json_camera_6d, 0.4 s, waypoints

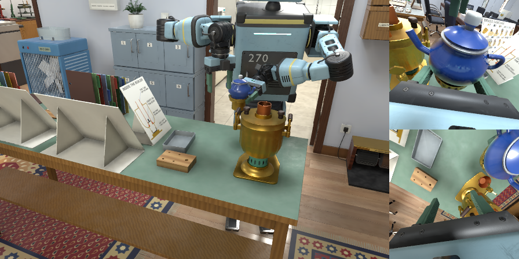R 97 -165 1142, 2 90 44, 89 -22 40, 76. L 196 -138 1280, -69 60 -41, -67 -32 66, 84. Base. Camera 1458, 0 -90 -44
{"right": {"position": [0.097, -0.165, 1.142], "rotation": [-0.456, -0.385, 0.802, 0.890, -0.217, 0.402], "gripper": 0.076}, "left": {"position": [0.196, -0.138, 1.280], "rotation": [-0.271, -0.730, -0.627, -0.675, -0.321, 0.665], "gripper": 0.084}, "base": [0.000, 0.000, 0.000]}

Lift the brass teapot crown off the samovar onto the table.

{"right": {"position": [0.203, -0.127, 1.067], "rotation": [-0.437, -0.386, 0.813, 0.899, -0.207, 0.385], "gripper": 0.076}, "left": {"position": [0.170, -0.052, 1.394], "rotation": [-0.329, -0.760, -0.561, -0.469, -0.384, 0.795], "gripper": 0.074}, "base": [0.000, 0.000, 0.000]}
